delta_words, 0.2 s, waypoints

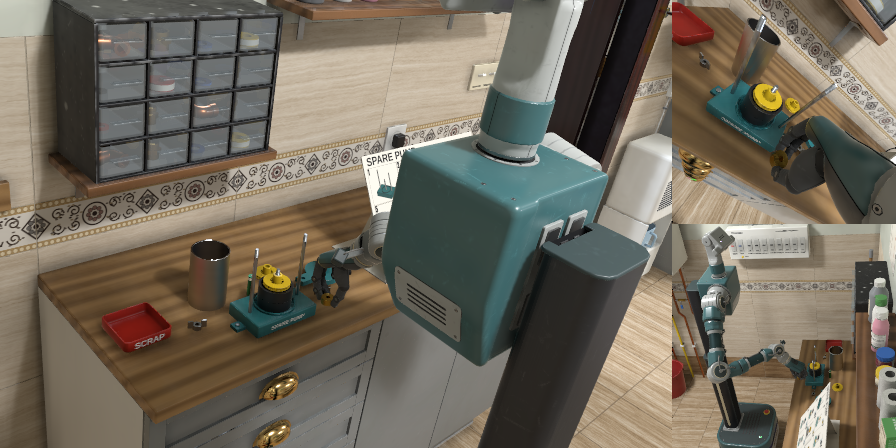R 108 803 1189, 0 100 0, -68 0 73, 17, tips 16 29 124, 23 63 125, 6 60 124, -10 43 56, -22 42 51. Base. Camera 1721, 7 47 88, 99 -15 0

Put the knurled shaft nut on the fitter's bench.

R right 16 down 36 away 26 tipaway 0 close 15t502515495i499490497m500495498r500500500l500500500 B500500500
